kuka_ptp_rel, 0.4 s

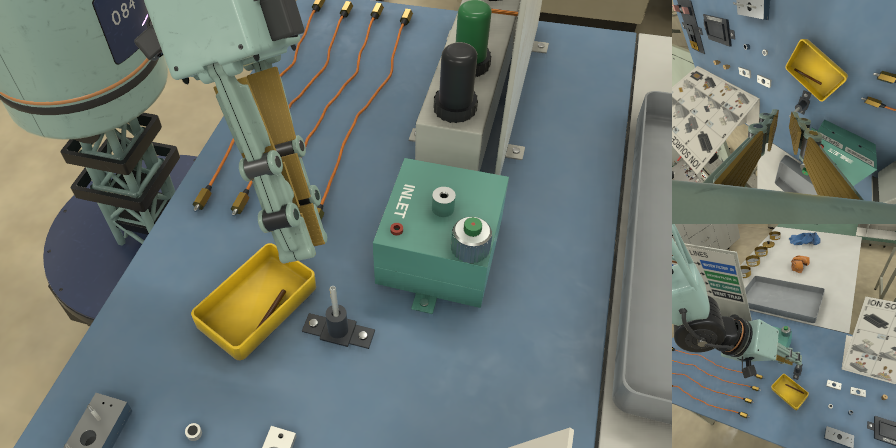R joints 32 38 139 18 -34 -57, 589 -424 142, 40 -46 -80, -1 87 -50, 24. Torso joints 165. Camera 785 -800 646, -25 59 -76, 95 30 -7

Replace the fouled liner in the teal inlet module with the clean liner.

PTP_REL {A1 2.21, A2 0.18, A3 -1.70, A4 -8.73, A5 1.65, A6 30.93}
